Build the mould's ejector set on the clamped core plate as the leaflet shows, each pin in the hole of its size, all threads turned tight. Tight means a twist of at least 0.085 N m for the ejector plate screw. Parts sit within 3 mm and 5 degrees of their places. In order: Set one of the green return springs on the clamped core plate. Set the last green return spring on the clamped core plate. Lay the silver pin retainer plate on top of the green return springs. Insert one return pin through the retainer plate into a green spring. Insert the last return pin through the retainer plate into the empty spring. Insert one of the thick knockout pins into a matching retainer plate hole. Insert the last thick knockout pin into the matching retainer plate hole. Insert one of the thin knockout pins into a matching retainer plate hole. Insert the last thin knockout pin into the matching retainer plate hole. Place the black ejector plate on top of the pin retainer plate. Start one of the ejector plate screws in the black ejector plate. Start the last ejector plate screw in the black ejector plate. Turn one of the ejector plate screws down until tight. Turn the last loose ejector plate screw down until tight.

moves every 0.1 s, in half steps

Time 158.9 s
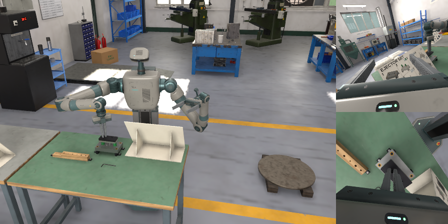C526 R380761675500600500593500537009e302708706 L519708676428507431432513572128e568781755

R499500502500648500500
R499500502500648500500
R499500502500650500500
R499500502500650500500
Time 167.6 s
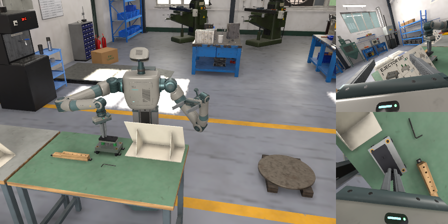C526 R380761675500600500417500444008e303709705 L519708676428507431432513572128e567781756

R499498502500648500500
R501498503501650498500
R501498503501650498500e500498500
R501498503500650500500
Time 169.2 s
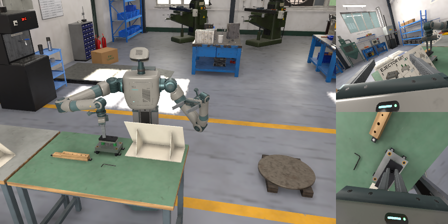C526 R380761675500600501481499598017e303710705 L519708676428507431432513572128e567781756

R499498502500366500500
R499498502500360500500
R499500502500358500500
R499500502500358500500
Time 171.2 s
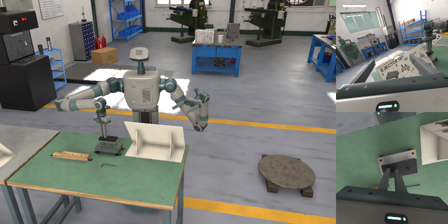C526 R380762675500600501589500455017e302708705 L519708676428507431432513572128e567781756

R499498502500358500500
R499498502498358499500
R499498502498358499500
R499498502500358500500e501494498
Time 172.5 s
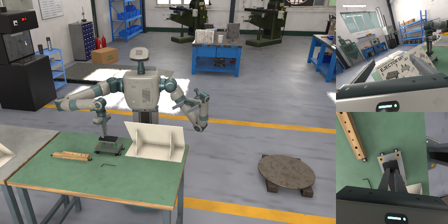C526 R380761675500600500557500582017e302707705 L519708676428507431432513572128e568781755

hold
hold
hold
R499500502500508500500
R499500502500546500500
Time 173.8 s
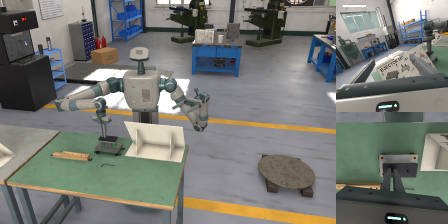C526 R380762675500600500590500456009e302708706 L519708676428507431432513572128e567781756

R501500503500648500500
R501500503500648500500
R501500503500648500500e501500498
R501500503500650500500
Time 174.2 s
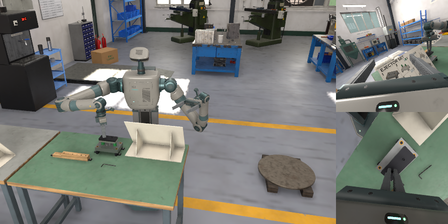C526 R380762675500600500527500404009e302709706 L519708676428507431432513572128e567781756

R499500502500650500500
R500500500500650500500
R500500500500648500500
R500500500500648500500e501498498
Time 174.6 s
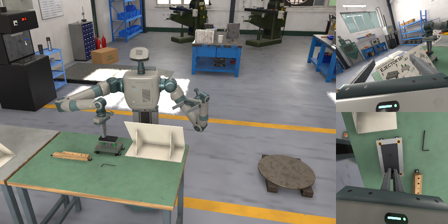C526 R380762675500600500447500415009e303709705 L519708676428507431432513572128e567781755

R500498500500648500500
R500498500500650500500
R500498500498650499500
R499498502498650499500
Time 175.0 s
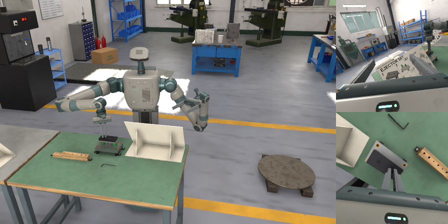C526 R380762675500600501402500483009e303709705 L519708676428507431432513572128e567781756

R499498502498650499500
R500498500498650499500
R500498500500648500500e498496499
R500498500500644500500
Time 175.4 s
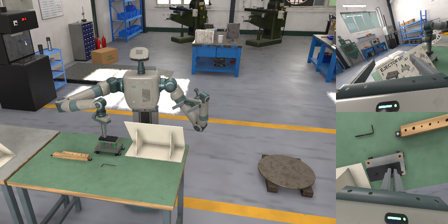C526 R380762675500600500415500553009e303710705 L519708676428507431432513572128e567781756

R499498502500632500500
R499498502498598499500
R499498502498562499510
R499498502498530499508
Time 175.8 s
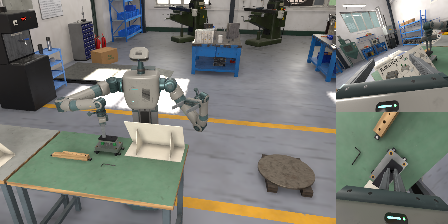C526 R380762675500600500471500596019e303709705 L519708676428507431432513572128e567781755

R501498503500504500500
R501500503500456500500
R501500503500410500500
R499498502500374500500
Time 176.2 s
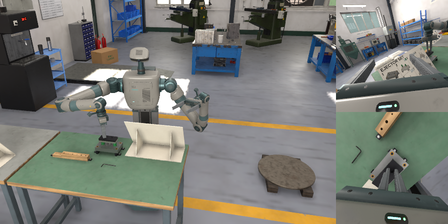C526 R380762675500600500463500593017e303709705 L519708676428507431432513572128e567781755

R499498502500360500500
R499498502500354500500
R499498502500352500500
R501498503500350500500
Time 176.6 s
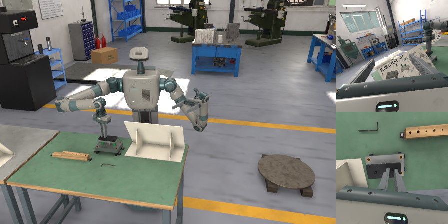C526 R380762675500600500409500541017e303710706 L519708676428507431432513572128e567781755

R501498503500350500500e498494499
R501498503500352500500
R499498502497352501500
R499500502497352501500
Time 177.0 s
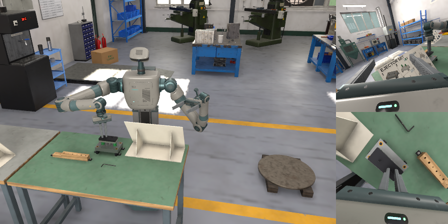C526 R380762675500600501413500450017e303709705 L519708676428507431432513572128e567781756

R499500502500350500500
R499500502500350500500
R499498502500350500500
R499498502500352500500
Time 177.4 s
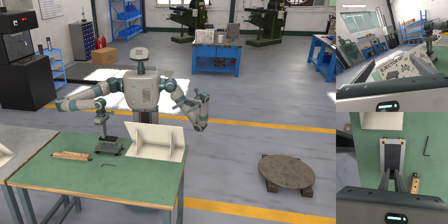C526 R380762675500600501479501402017e303709705 L519708676428507431432513572128e567781756

R499498502500352500500e498494499
R501498503498352499500
R499498502498350499500
R499498502498350499500
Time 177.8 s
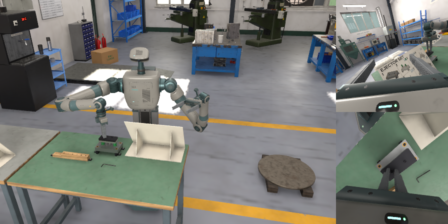C526 R380762675500600501558500419017e302708706 L519708676428507431432513572128e568781755

R499498502499350502500
R499498502499352502500
R501498503500352500500
R501498503500352500500e497496501
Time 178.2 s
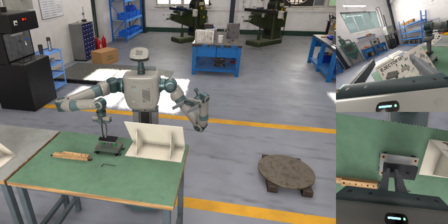C526 R380762675500600500599501489017e303708705 L519708676428507431432513572128e568781755

R501500503500352500500
R499500502498350499500
R499498502500358500500
R499498502500398500500
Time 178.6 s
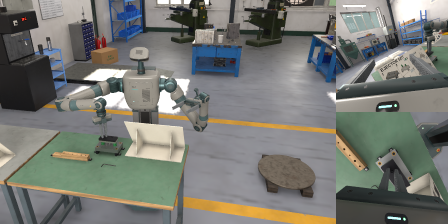C526 R380762675500600500575500566017e302708705 L519708676428507431432513572128e567781756

R499498502500442500500
hold
hold
hold
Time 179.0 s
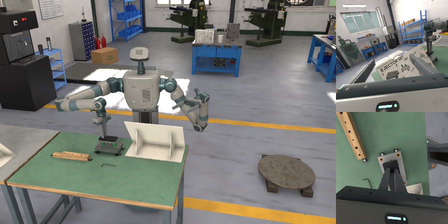C526 R380762675500600500557500582016e302708705 L519708676428507431432513572128e567781756

hold
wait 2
R501500503500500500483
hold
hold
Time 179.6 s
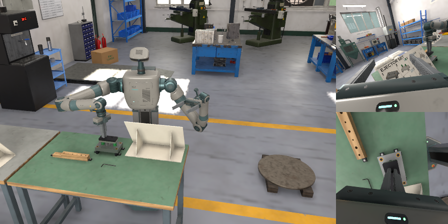C526 R380762675500600500557500582009e302708705 L519708676428507431432513572128e567781756

hold
R499500502500508500500
R499500502500546500500
R499500502500592500500
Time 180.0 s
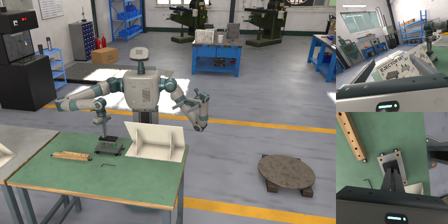C526 R380762675500600500562500578009e302708705 L519708676428507431432513572128e567781756

R499500502500626500500e501496498
R501500503500640500500
R501500503500646500500
R501500503500648500500
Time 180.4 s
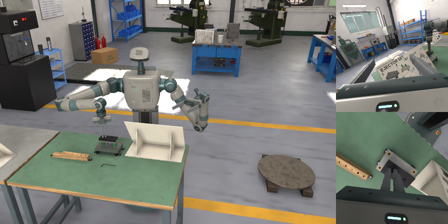C526 R380762675500600500599500517009e302708705 L519708676428507431432513572128e568781755

R501500503500648500500
R501500503500648500500
R501500503500648500500
R501500503500650500500
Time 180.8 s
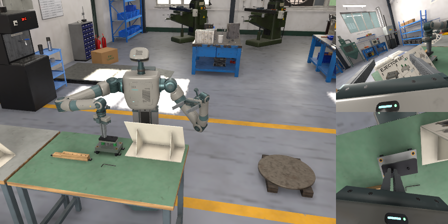C526 R380762675500600500579501438009e303708705 L519708676428507431432513572128e568781755

R501500503500650500500
R501500503500650500500e500500500
R501500503500648500500
R501500503500648500500
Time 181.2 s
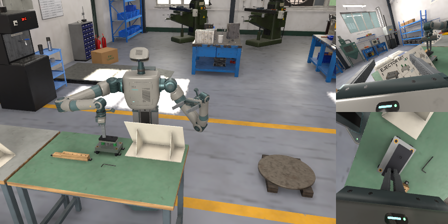C526 R380762675500600500517500401009e303709705 L519708676428507431432513572128e567781756

R501500503500648500500
R501500503500650500500
R501498503500650500500
R501498503500650500500e501500498
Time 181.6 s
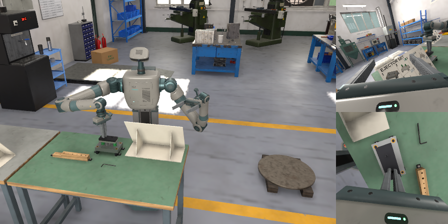C526 R380762675500600500430500428009e303709705 L519708676428507431432513572128e567781756

R499498502500648500500
R499498502500648500500
R501498503498648499500
R501498503498650499500
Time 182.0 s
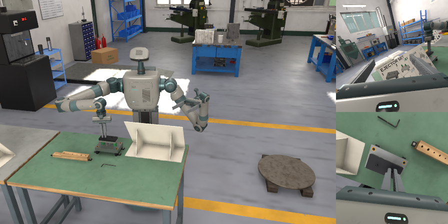C526 R380762675500600500400500503009e303710705 L519708676428507431432513572128e568781755

R501498503498650499500e500500500
R501498503501648498500
R501498503501644498500
R501498503501634498500
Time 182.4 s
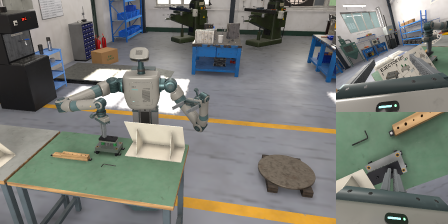C526 R380762675500600500428500569009e303710705 L519708676428507431432513572128e567781755

R501498503500600500500
R499498502500562500510
R499498502500528500508
hold
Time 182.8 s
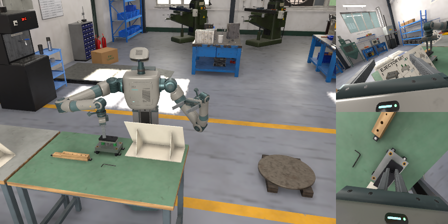C526 R380762675500600500473500596019e303710705 L519708676428507431432513572128e567781755

hold
R499500502500494500500
R501498503500454500500
R501498503500410500500
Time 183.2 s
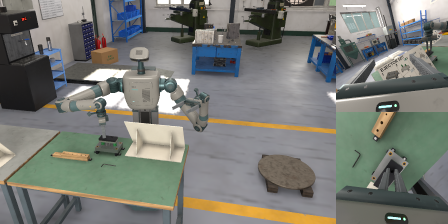C526 R380762675500600501473499596017e303710705 L519708676428507431432513572128e567781755

R501498503500374500500e498492499
R499498502498360499500
R499498502498354499500
R499498502500352500500
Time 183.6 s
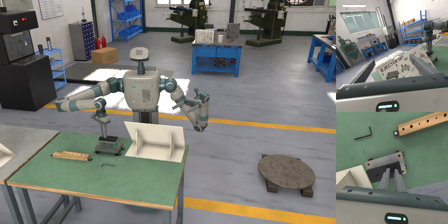C526 R380762675500600500414500550017e302709706 L519708676428507431432513572128e567781755

R499500502500350500500
R499500502499350502500
R499500502500350500500
R499498502500352500500
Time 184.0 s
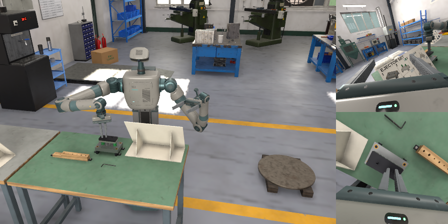C526 R380762675500600500405500469017e302709706 L519708676428507431432513572128e567781755

R501498503500352500500
R501498503500352500500e502492496
R501498503497350501500
R500498500498350499500
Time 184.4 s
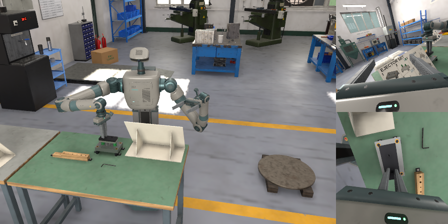C526 R380762675500600501459501409017e303709705 L519708676428507431432513572128e567781755

R499498502498350499500
R499498502500352500500
R499498502499352502500
R499498502499352502500
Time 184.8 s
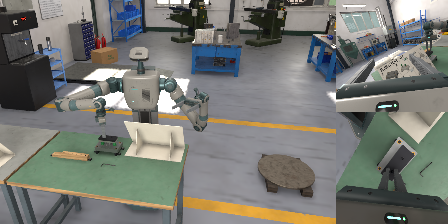C526 R380762675500600500540500408017e303709705 L519708676428507431432513572128e568781755

R499498502500352500500
R499500502500350500500
R499500502500350500500e497494501
R499500502498350499500
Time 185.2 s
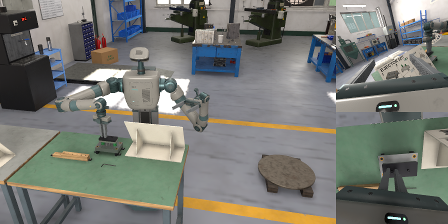C526 R380762675500600501591501459017e303709705 L519708676428507431432513572128e568781755

R501498503498352499500
R501498503500352500500
R501498503500352500500
R499498502500358500500
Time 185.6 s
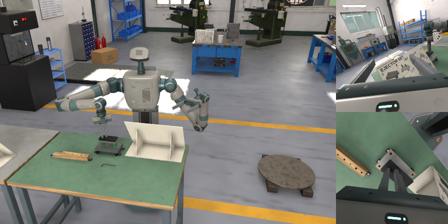C526 R380762675500600500592500540017e302708705 L519708676428507431432513572128e567781755

R499498502500398500500
R499498502500442500500
hold
hold
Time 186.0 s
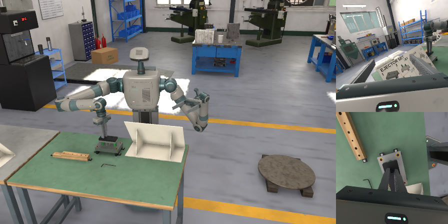C526 R380762675500600500557500582017e302708705 L519708676428507431432513572128e567781755

hold
hold
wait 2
R499500502500500500483
hold
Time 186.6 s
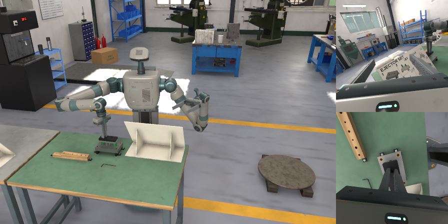C526 R380762675500600500557500582009e302708705 L519708676428507431432513572128e567781755

hold
hold
R499500502500508500500
R499500502500546500500
R499500502500590500500
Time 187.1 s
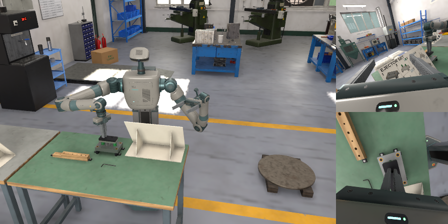C526 R380762675500600500562500578009e302708705 L519708676428507431432513572128e567781755

R499500502500624500500e497498501
R499500502500640500500
R499500502500646500500
R499500502500648500500
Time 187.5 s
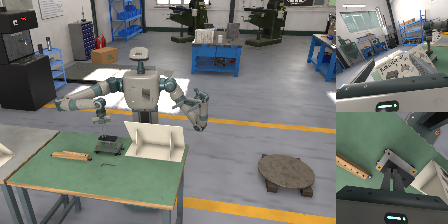C526 R380762675500600500596500527009e302708706 L519708676428507431432513572128e568781755

R501500503500650500500
R501500503500650500500
R501500503500650500500
R501500503500648500500
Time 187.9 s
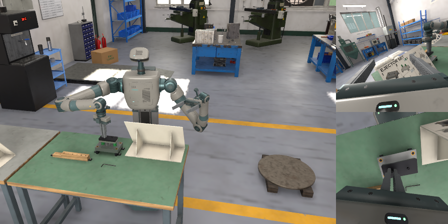C526 R380762675500600500578500438009e302709706 L519708676428507431432513572128e568781755

R501500503500648500500e504498497
R501500503500648500500
R501500503500650500500
R501500503500650500500
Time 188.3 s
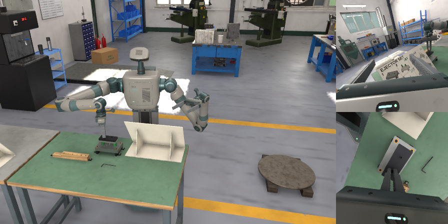C526 R380762675500600500517500402009e302709706 L519708676428507431432513572128e567781755

R501500503500650500500
R502500501501648498500
R502500501501648498500
R502500501501648498500e500500500
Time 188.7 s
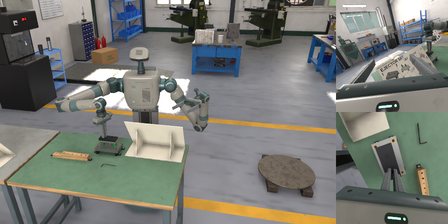C526 R380762675500600500438500421009e303710705 L519708676428507431432513572128e567781755

R502500501500650500500
R500500500500650500500
R500500500500650500500
R500500500498650499500
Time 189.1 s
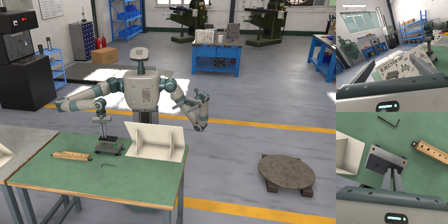C526 R380762675500600501400500504009e303710705 L519708676428507431432513572128e567781756

R500500500498648499500
R500500500498648499500e503500499
R500500500500644500500
R500500500500634500500
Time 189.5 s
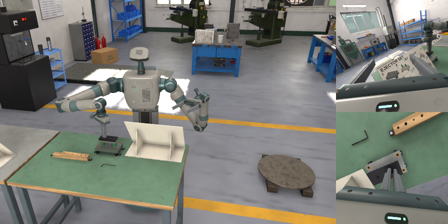C526 R380762675500600500435499576009e303710705 L519708676428507431432513572128e567781756

R499500502498600499500
R499500502498562499510
R499498502498530499508
hold
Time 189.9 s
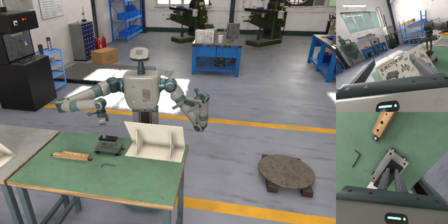C526 R380762675500600500475500597017e303710706 L519708676428507431432513572128e567781756

hold
R501498503500492500500
R501498503500452500500
R501500503500408500500
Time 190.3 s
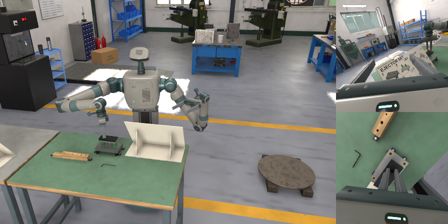C526 R380762675500600500469500595017e303710706 L519708676428507431432513572128e567781756

R499500502500374500500
R499500502500360500500
R499498502500354500500e501492498
R499498502500352500500
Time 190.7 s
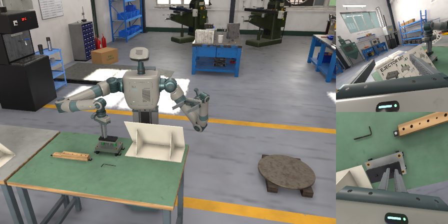C526 R380762675500600500413500550017e303710706 L519708676428507431432513572128e567781756

R499498502500352500500
R499498502500352500500
R499498502499350502500
R499498502497350501500
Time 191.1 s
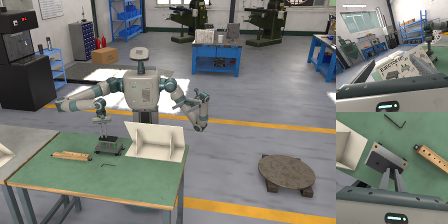C526 R380762675500600501405500470017e303710706 L519708676428507431432513572128e567781756

R501498503498350499500
R501498503500352500500
R499498502500352500500e501494498
R499498502500352500500
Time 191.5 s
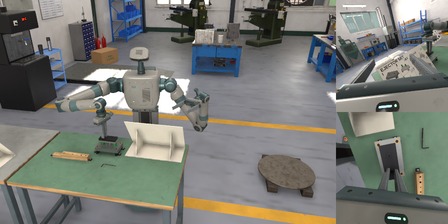C526 R380762675500600500459500409017e303709706 L519708676428507431432513572128e567781756

R499498502500350500500
R499500502500350500500
R499500502498350499500
R499500502498352499500
